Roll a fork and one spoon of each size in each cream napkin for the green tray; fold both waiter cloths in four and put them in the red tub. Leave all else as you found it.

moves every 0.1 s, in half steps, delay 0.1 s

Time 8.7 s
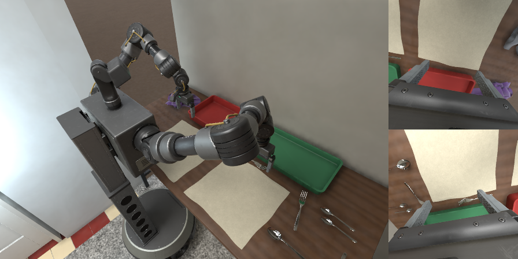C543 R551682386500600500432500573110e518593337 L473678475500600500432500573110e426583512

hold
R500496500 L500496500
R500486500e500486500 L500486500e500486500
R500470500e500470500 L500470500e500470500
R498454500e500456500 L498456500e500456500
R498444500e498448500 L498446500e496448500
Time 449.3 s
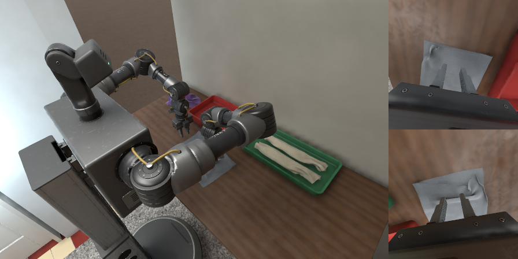C543 R505712412500600500420500440032e543612375 L468709463500600500580500559032e427609495

hold
R507502508500496500500 L504504500500504500500
R507502512500488500500 L499502492500512500500
R505498518500478500500 L495500480500522500500
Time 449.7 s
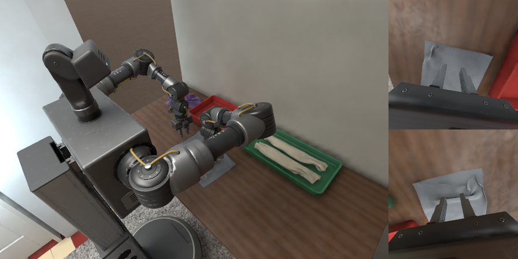C543 R505712412500600500420500440032e543612375 L467709463500600500581500559032e427609495

R508496523500472500500 L494498472500528500500
R512496529500466500500 L496500468500534500500
R515500533500462500500 L496502468500538500500
R515500535500462500500 L496502468500540500500
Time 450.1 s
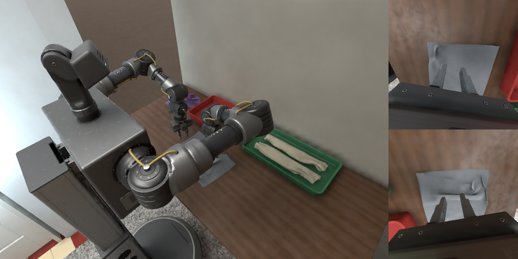C543 R507711416500600500433500425032e542611377 L466709457500600500591500542032e429609494

R515498533500462500500 L493502466500538500500
R515496533500462500500 L493500464500538500500
R513498533500460500500 L493500464500538500500
R515498535500462500500 L495500466500538500500e521496482
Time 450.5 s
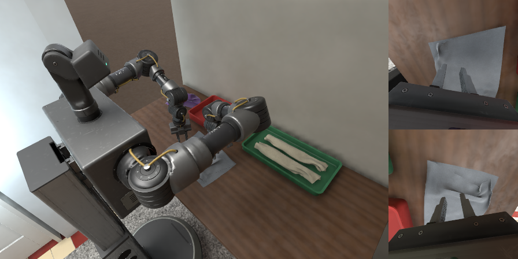C543 R510711423500600500454500411032e539609380 L465710451500600500598500518032e432609491

R515498533500462500500e484486521 L496502468500538500503e525492484
R515498533500462500500 L496502468500538500500
R515498533502462500500 L493502466500538500500
R515500535502462500500 L493502464500538500500
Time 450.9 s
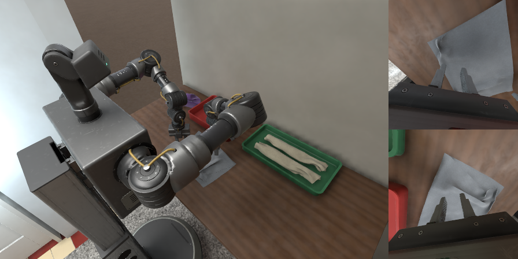C543 R513711429500600499478499402032e536607384 L465710445500600500600500493035e436608488

R513500535502462500500 L495502466500538500500
R509502535500462500500 L499504466500540500500
R503506538500462500500 L501508466500540500500
R497510540500462500500 L507512465500538500500
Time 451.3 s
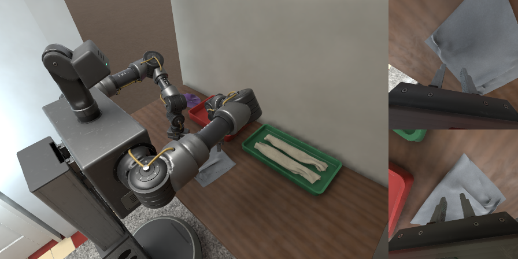C543 R515711436500600500503500400032e533606387 L464711439500600500595500468035e440608485

R493512541500462500500 L512514467500538500500
R491514541500460500500 L514516467500538500500
R491516543502460500500e466522531 L514516467500540500500
R491518541502462500500e470534524 L514516467500538500500
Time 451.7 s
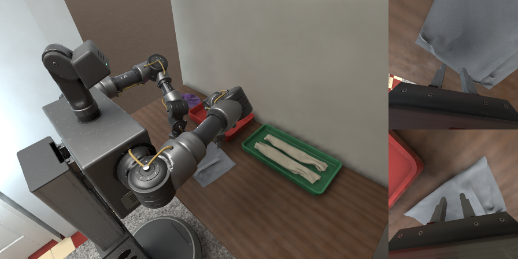C543 R514713443500600500528500404032e526608393 L466713433500600500584500446035e445611480

R491516541500462500500e466538523 L514516467500538500500
R491516539500464500500e462534525 L514516467500536500500
R493514537500466500500e461530521 L514514469500534500500
R492512531502474500500e469524520 L510510475498528500500
